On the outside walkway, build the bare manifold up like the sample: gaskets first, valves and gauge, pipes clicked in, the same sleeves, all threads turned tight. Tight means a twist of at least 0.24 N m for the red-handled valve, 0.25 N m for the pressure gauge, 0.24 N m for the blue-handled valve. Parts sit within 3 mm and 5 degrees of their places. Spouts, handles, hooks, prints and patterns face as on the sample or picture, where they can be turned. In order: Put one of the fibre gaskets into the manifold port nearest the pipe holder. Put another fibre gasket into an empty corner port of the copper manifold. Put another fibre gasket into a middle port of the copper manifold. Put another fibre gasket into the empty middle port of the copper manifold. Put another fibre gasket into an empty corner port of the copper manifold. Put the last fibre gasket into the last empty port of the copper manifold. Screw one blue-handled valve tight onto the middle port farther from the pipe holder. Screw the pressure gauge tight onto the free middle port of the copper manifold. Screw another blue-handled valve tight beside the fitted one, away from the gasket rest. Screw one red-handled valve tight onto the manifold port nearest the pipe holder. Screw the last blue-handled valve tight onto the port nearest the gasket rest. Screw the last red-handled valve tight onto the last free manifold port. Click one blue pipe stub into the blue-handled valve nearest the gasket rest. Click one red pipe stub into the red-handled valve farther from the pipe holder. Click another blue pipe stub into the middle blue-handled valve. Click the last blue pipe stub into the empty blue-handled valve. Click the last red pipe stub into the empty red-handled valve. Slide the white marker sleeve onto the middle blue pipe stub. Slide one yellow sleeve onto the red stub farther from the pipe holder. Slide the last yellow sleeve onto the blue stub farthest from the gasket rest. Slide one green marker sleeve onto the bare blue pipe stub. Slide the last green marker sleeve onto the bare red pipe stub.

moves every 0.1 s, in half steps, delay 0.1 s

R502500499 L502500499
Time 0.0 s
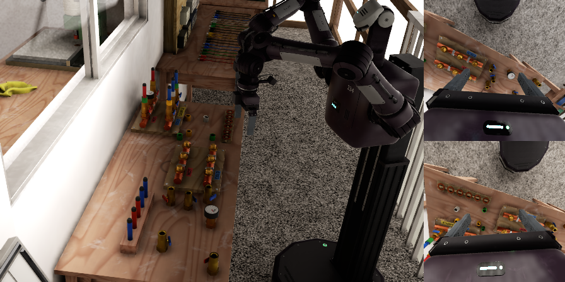C531 R544708700500600500529500404110e604621744 L538697604500600500529500404110e607621571

R502498499 L502498499
R502490499e498490499 L502490499e500490500
R502478499e498478499 L504480499e500480500
R502468499e498468499 L504470499e498470499
R504462499e500462500 L502462499e498464499
R502454501e501456498 L502454499e499458502
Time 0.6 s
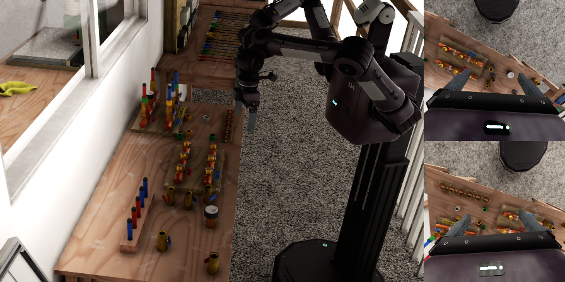C531 R544704700500600500529500404110e604617744 L539692604500600500529500404110e607617571

R502450501e501454496 L502448501e501456504
R502452499e501456498 L502450501e501456504
R504456499e498458499 L502458499e499458502
R502460499e498458499 L502460499e500458500
R502460499e499458498 L502460499e500460500
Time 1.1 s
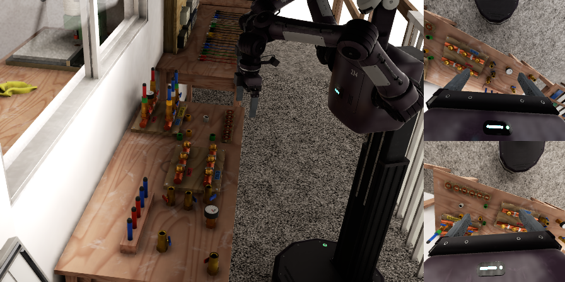C531 R544691700500600500529500404110e604605744 L538679604500600500530500404110e608605572

R502458501e501458498 L504458499e500460500
R502458501e498460499 L504460499e500460500
R504458499e498460499 L502460499e499460502
R504462499e498460499 L502462499e498460501
R502460499e498458499 L502460499e498460499
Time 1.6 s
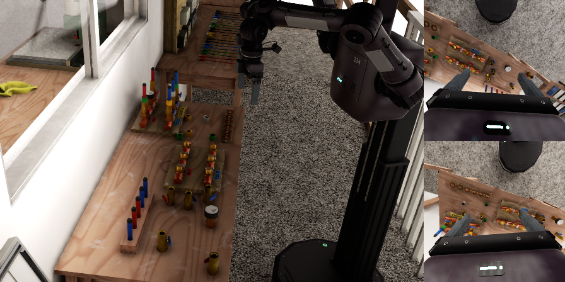C531 R544679700500600500529500404110e604594744 L539668604500600500530500404110e608594572

R502458499e499458498 L502458499e498460499
R502460499e498458499 L502460499e500460500
R502458499e498458499 L504458499e499458502
R504458499e498458499 L504458499e500460500
R502458499e499458498 L502458501e499460502
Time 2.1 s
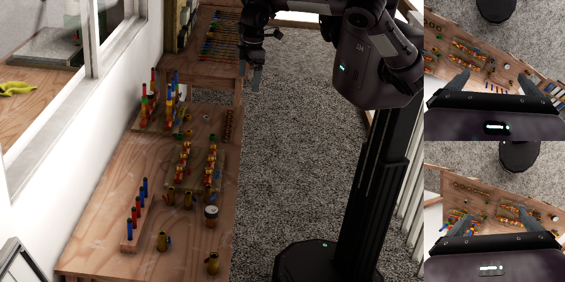C531 R544668700500600500529500404110e604582744 L538657604500600500529500404110e608582572

R502462499e498460499 L502462499e498462499
R502462499e498460499 L502462499e498460499
R504460499e498458499 L504460499e500460500
R504460499e498458499 L504460499e500460500
R504466501e496460501 L502466499e499462498
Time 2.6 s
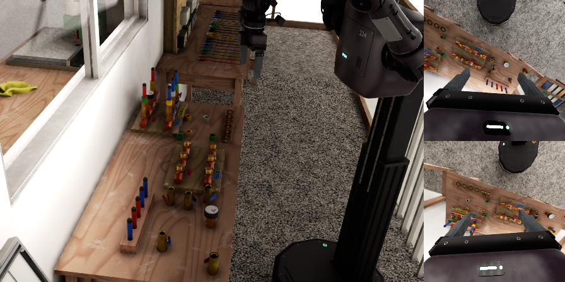C531 R544657700500600500529500404110e604571744 L538645604500600500529500404110e608571572

R502474499e494466500 L502476499e495468497
R502486499e496480501 L502486499e497482497
hold
R502498499
L504498499
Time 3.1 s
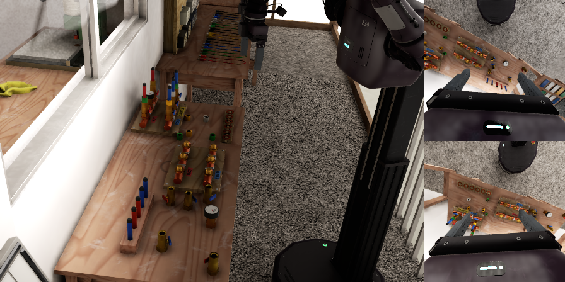C531 R544651701500600500529500404110e604564744 L538640604500600500529500404110e607564571

hold
hold
hold
B504500496
B511500491
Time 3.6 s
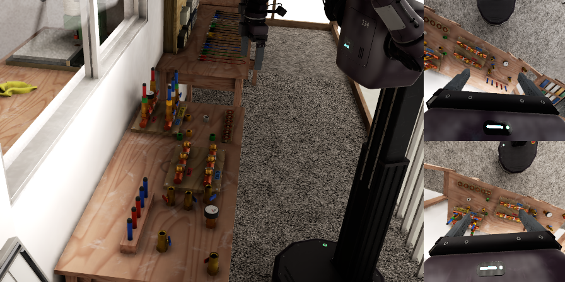C531 R544651700500600500529500404110e604564744 L538640604500600500529500404110e607564571

B519500486
B525499481
B531499476
B535498472
B539498469
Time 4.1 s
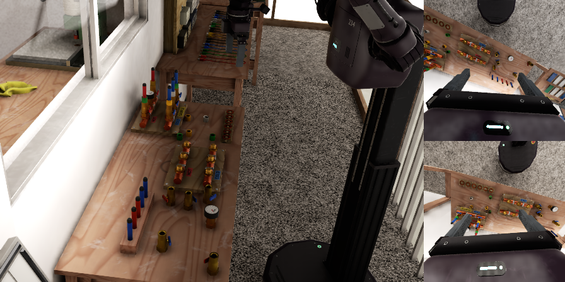C531 R535651705500600500522500403110e599564744 L523640609500600500523500403110e592564572

B543498466
B546498464
B547498462
B548498462
B548498462
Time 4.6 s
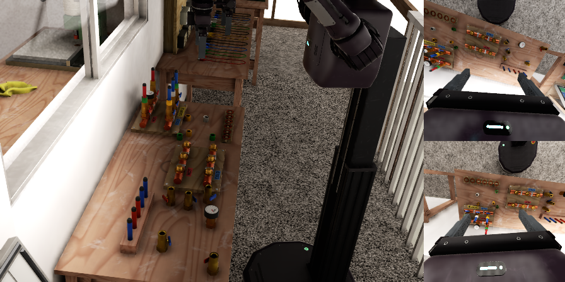C531 R521651716500600500509500400110e589564746 L496640623500600500509500400110e560564576

B546497464
B543497465
B540498468
B536499471
B531499475
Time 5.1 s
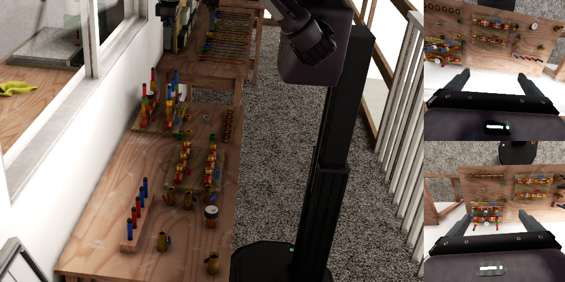C531 R508651729500600500496500400110e580564750 L471640640500600500496500400110e527564585

B526499480
B520500485
B513500489
hold
hold
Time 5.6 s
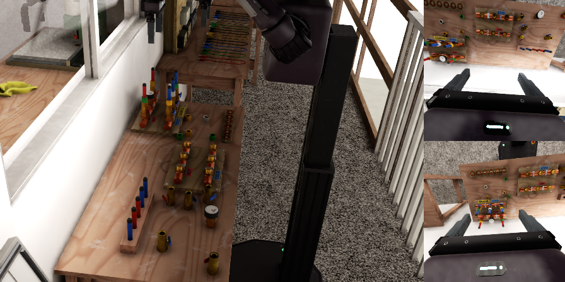C531 R502651735500600500489500401110e575564752 L460640649500600500490500401110e511564591

hold
hold
hold
hold
hold
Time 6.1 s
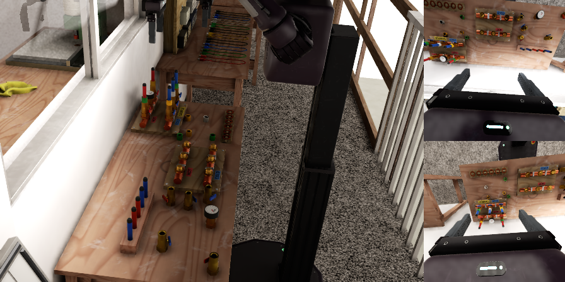C531 R503651735500600500490500401110e575564752 L460640649500600500490500401110e511564591

hold
hold
hold
hold
R502502501
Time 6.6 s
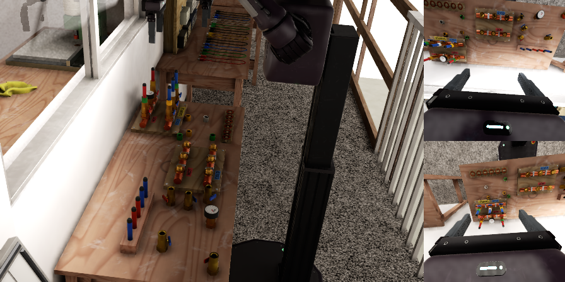C531 R503651735500600500490500401110e575564752 L460640649500600500490500401110e511564591

R503506505
R506514516499498502500
R510524525501496504500
R513536535500494506500
R516550540500492506500e518540532
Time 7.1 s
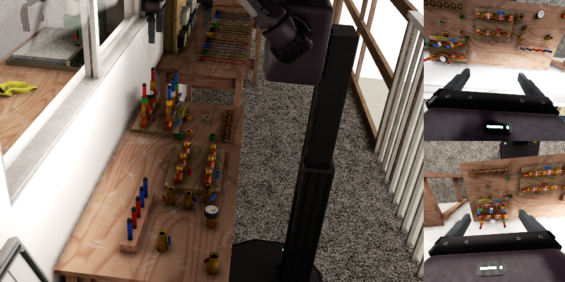C531 R504655740498600500492500400110e576566754 L460640649500600500490500401110e511564591

R522562541501490504500e517548536
R527574538501486502500e519554536
R530584529499484502500e519562536
R535596518499480502500e516570533
R538604504500474500500e512578532
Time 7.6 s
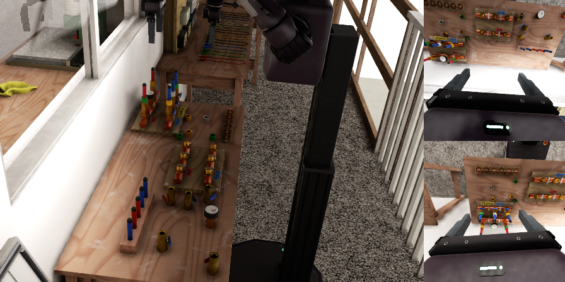C531 R510675750495600498504499400110e582580763 L460640649500600500490500401110e510564591

R539608488501470498500e506582531
R539610469501464498500e499588527
R539610455501460498500e494592521
R537602439501456498500e486592515
R536594429503454497500
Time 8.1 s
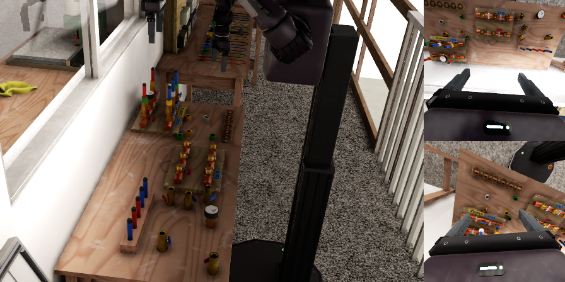C531 R520706744498600497537498407110e584603771 L460640649500600500490500401110e511564591

R533582424502452499500
R533572422501450498500e471574500
R531560423501452498500e466566495
R523546430502454501500
R525540436502458501500
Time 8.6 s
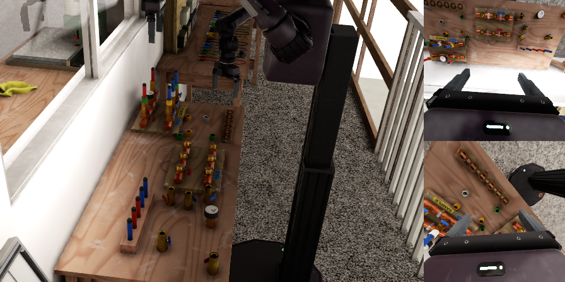C531 R528726723501600498574498433110e576624772 L460640649500600500490500401110e511564591

R523530444502464501500e473540493
R518522455501470502500e473528491
R511514468501476502500e479520492
R510508478502484501500
R505504489
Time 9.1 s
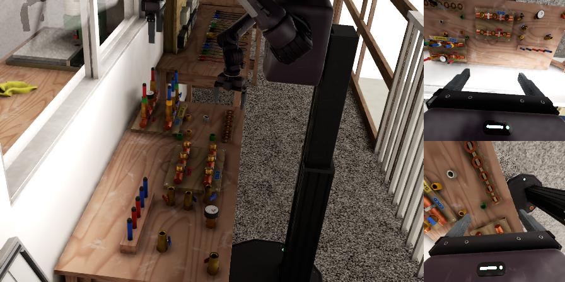C531 R532732711500600500591500458110e570634770 L460639649500600500490500401110e511564591

R503502495500498500500
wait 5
R502500499
hold
R503500497
hold
hold
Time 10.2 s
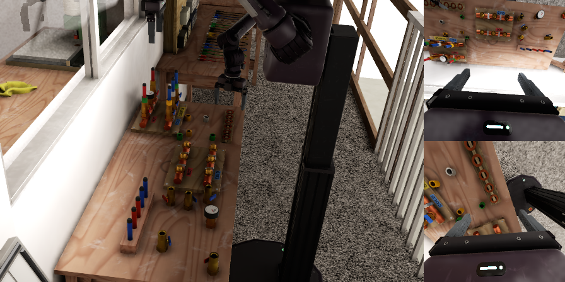C531 R533732710500600500592500460110e569636769 L460640649500600500490500401110e511564591

R502534499 L513510468500520500500
R502568499500500500460 L521520435500540500500
R503586497500500500460 L527528414502544501500
R501590496501500502460 L530532404502540501500e517496407
R502582499 L532538403500538500500e522498411
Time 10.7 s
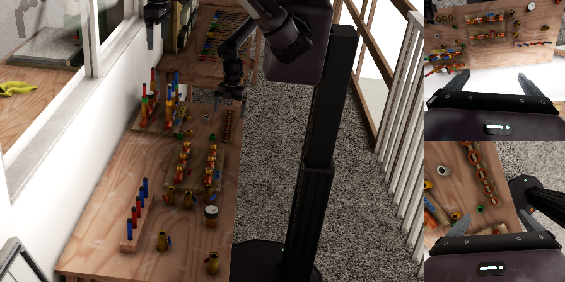C531 R533745710501600500592499460110e568641768 L464643638500600500467500405110e511563578

R502560501 L533540407500536500500e522506417
R502532501500500500460 L533544409500534500500e523512421
R501510498500500500465 L531546409498532499500e523518423
L530550411498532499500e515534421
L528554412500532500500e516540424
